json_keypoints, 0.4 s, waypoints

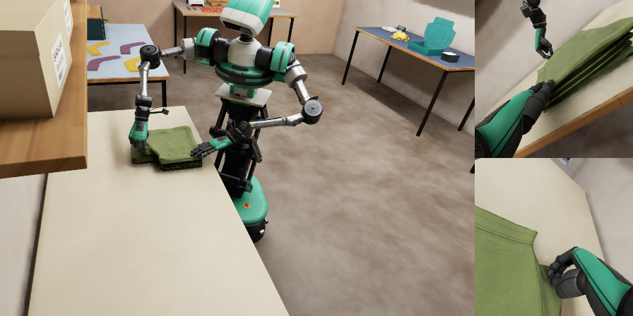R 589 -266 864, -9 -9 -99, 94 33 -12, 0, tips 17 50 119, 24 56 124, 6 53 122, -10 41 57, -21 41 52. L 442 8 814, 20 -18 -96, -67 70 -27, 30, tips 55 -104 74, 27 -144 97, 4 -153 102, -18 -144 97, -40 -122 85. Base. Camera 1709 512 1748, -80 -23 -56, -34 94 9
{"right": {"points": [599.8, -255.2, 982.7, 579.5, -269.1, 864.8, 598.3, -262.6, 862.5], "thumb": [16.7, 50.3, 118.7], "index": [23.7, 55.9, 124.2], "middle": [5.9, 52.8, 122.2], "ring": [-9.6, 41.1, 56.8], "little": [-21.5, 40.8, 51.6]}, "left": {"points": [417.6, 30.1, 929.2, 425.0, 25.8, 806.9, 458.2, -9.0, 820.3], "thumb": [55.1, -103.7, 74.4], "index": [26.7, -143.9, 96.6], "middle": [4.3, -153.4, 102.0], "ring": [-17.6, -144.4, 97.0], "little": [-39.7, -122.4, 85.5]}, "base": [0.0, 0.0, 0.000]}

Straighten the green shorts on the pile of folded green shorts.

{"right": {"points": [598.1, -255.8, 981.3, 577.4, -269.8, 863.5, 596.2, -263.2, 861.1], "thumb": [17.3, 60.2, 114.7], "index": [21.4, 44.8, 120.8], "middle": [5.5, 45.2, 119.5], "ring": [-10.5, 42.9, 55.6], "little": [-21.0, 40.6, 51.7]}, "left": {"points": [420.2, 28.5, 921.5, 428.2, 22.6, 800.7, 451.4, -1.5, 808.3], "index": [26.5, -144.0, 95.7], "middle": [5.1, -136.7, 117.0], "ring": [-17.6, -144.3, 97.4], "little": [-39.7, -122.8, 85.4]}, "base": [0.0, 0.1, 0.000]}
